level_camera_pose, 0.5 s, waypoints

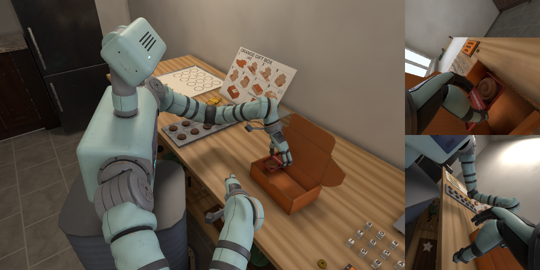R 81 615 500, 1 93 37, 1 -37 93, 72, tips 13 -3 105, 17 81 106, 3 81 105. L 280 639 685, 12 99 7, -50 -1 87, 49, tips 13 -8 105, 18 -69 105, 3 -69 105. Base. Camera 757, 0 61 79, 100 0 0
R520654375501593537501463593072t500500500i500500500m500500500 L570660421512599507450499587049t500500500i500500500m500500500 B500500500

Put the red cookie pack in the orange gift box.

R520654375500593537501463593071i500499500 L572673421512599507449500586034t501489499i500507499m500503499
